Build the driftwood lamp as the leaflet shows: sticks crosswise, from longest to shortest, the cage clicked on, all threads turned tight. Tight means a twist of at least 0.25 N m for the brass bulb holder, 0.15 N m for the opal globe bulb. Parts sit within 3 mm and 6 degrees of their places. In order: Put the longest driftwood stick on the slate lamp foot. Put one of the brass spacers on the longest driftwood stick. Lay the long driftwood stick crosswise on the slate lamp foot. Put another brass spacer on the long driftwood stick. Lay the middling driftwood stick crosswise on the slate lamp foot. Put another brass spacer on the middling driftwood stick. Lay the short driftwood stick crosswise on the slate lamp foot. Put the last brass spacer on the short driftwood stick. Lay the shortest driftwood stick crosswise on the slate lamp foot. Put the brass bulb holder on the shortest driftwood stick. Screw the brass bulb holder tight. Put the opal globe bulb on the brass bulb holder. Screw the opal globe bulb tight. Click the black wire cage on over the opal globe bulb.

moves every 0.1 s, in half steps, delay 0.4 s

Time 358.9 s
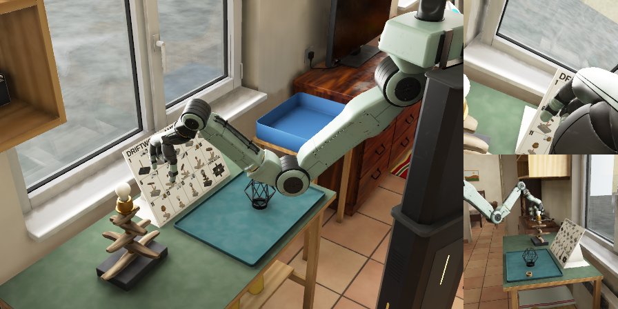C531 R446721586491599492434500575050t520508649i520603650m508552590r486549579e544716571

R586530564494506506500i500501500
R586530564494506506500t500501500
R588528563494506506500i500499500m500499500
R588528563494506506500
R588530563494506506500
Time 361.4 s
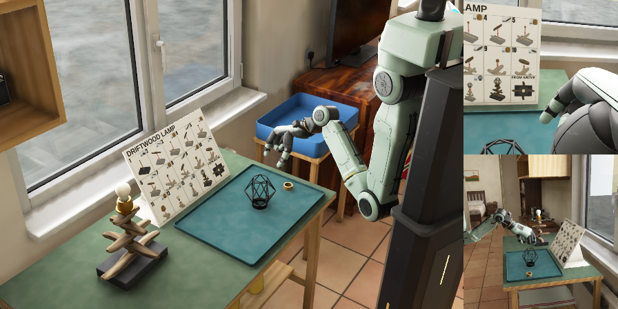C531 R537751652461589478452500588045t519512649i519600650m508552590r486549579e612742572

R472544483t500502500i500499500
R488538491t500505500i500496500
R496530497t500505500
R500516500t500505500i500495500
R500504500t500504500i500495500
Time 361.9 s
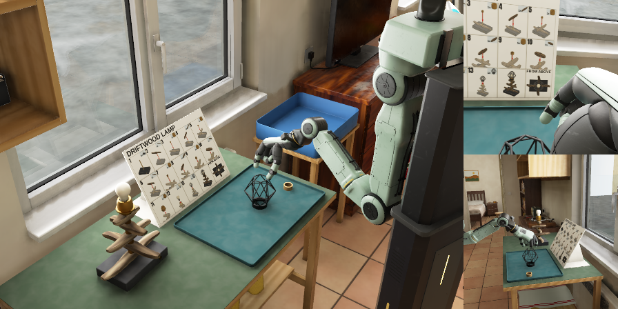C531 R527761646462589477451501587045t519512649i519600650m508552590r486549579e614742569

Rt500504500i500495500
Rt500504500i500494500
Rt500504500i500494500
Rt500504500i500494500
Rt500498500i500494500
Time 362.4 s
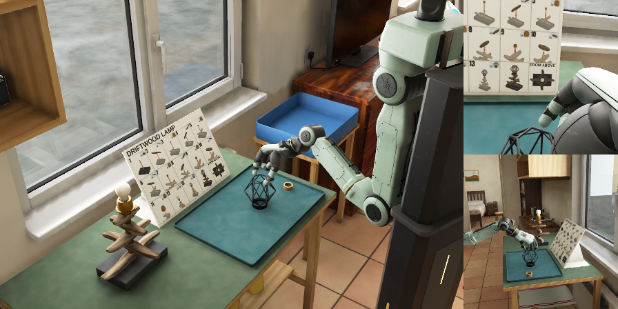C531 R526767645461589478451500587035t519519649i519593650m508552590r486549579e615742567

Rt500501500i500497500
R500498500t501506499i501494499m500500498r500500499
R500486500t501513498i501491498m500500496r500500496
R496468497t501513498i502489497
R480444488500496500500t501514498i502488497m500500496r500500496
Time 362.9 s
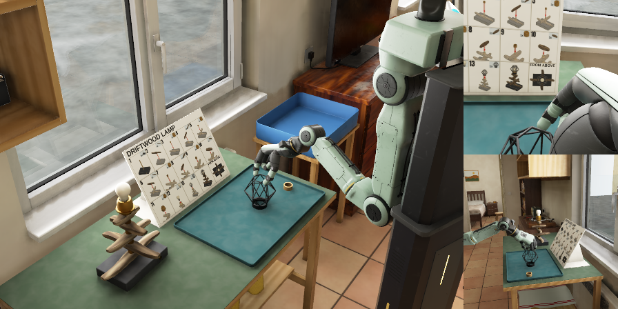C531 R526767645461589478451500587030t519520649i519586651m508552589r486549579e615742567

R459430477500494500500m500500496r500500497
R438430464500492500500m500500496r500500497
R424436455500490500500m500500496r500501497
R421440453498488501500
R422440455498488501500m500500496r500501497
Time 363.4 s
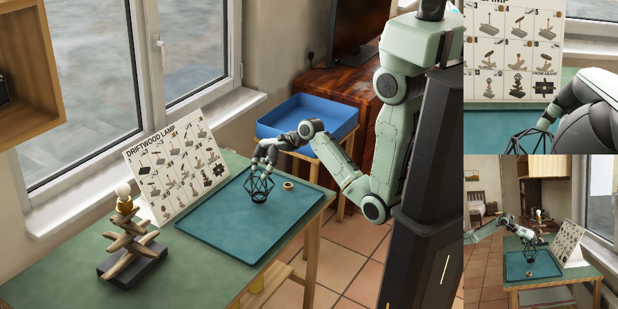C531 R524760644461589477450500587027t519522648i520585650m508552585r486549575e614742569

R423440454498488501500
R422440452498490501500m500501497r500501497
R421440453500490500500
R422440455500488500500
R421438453498488501500
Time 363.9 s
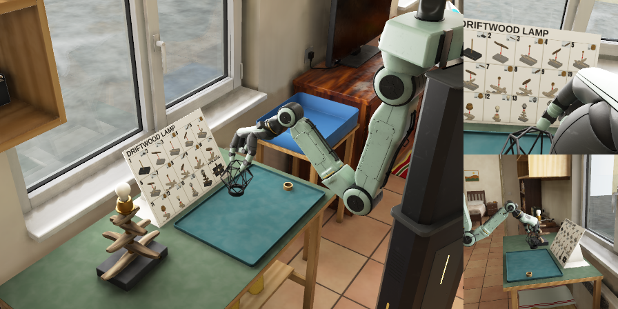C531 R502741631464589474442500581027t519523649i520585650m508552579r486550570e602742580

R422440455498490501500
R423440454501490502500
R423440454501488502500
R422438452498488501500
R421438453498490501500t502513498i501489498m500501499r500501499
